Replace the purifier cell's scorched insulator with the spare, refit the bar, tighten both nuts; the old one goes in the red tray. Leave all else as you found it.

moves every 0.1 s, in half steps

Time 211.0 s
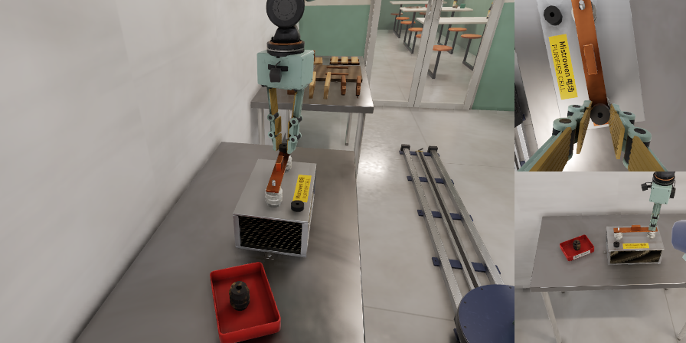C530 R518601458500600500414500550029e614449445

R504502501500586500500
R504502501501586498500
R504502500501586498500
R504502500501584498500
R504502500501586498500
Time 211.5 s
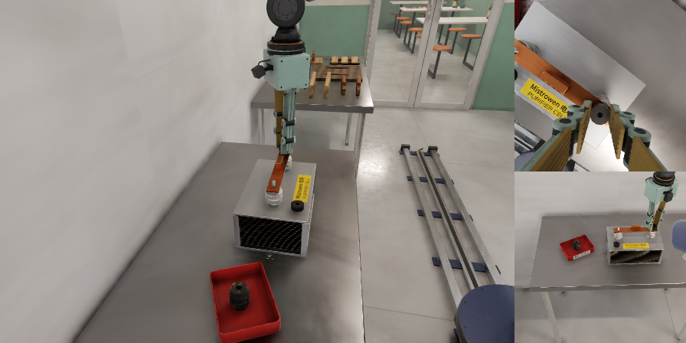C530 R517601458499600500481500598029e614449445

R504502500501586498500
R504502500500586500500
R504502500501584498500
R505502498501586498500
R505502498498586499500
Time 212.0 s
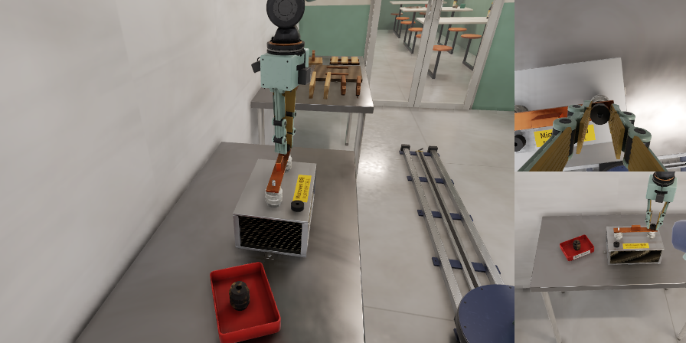C530 R517601458499600500554500584029e614449445

R505502498498586499500
R503502497499586497500
R503502497498586499500
R503502497498584499500
R503502497498584499500
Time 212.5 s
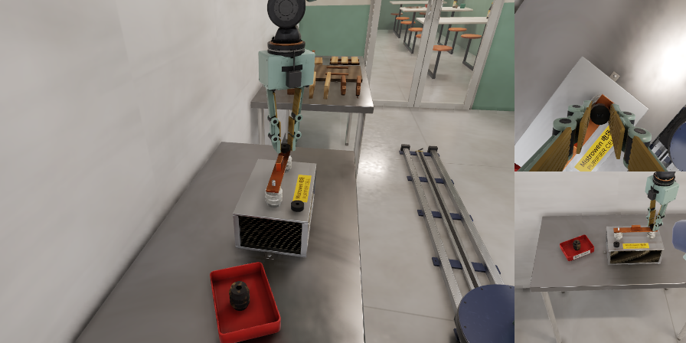C530 R518601458500600501597500522029e614449445

R503502497498586499500
R501502496498586499500
R501502496498586499500
R501502496498586499500
R501502496498586499500
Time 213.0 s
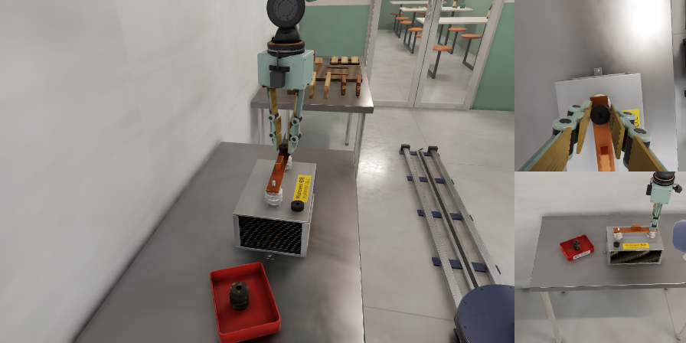C530 R518601458500600501586500448029e614449445

R501502496500584500500
R501502496500560500500
R499502497498528499500
hold
hold
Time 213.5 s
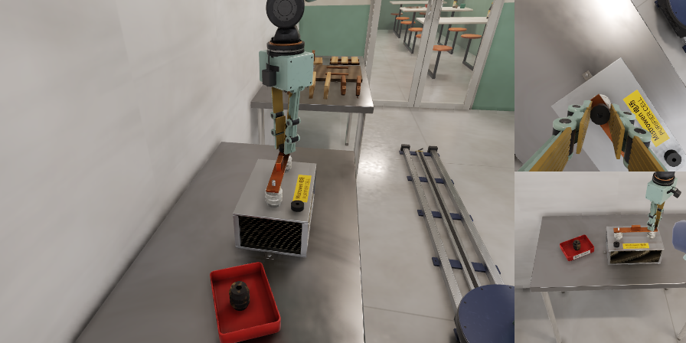C530 R518601458500600501556500417029e614449445

R499502497499502502513
R499502497499500502500
R499500497498486499500
R500500500498466499500
R502498501500442500500
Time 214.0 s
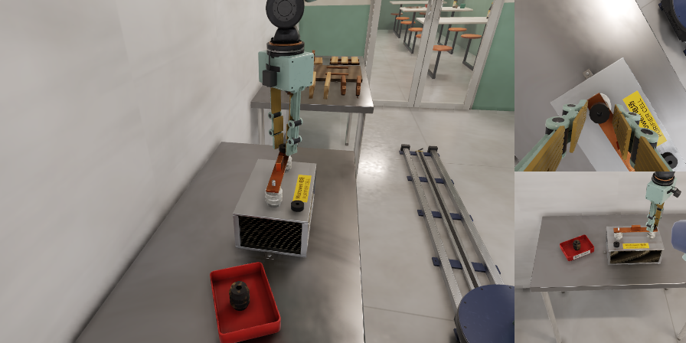C530 R518601458500600500564500423043e614449445

R502498501500424500500
R500500500500416500500
R499500502500414500500
R500500500500412500500
R500500500500412500500
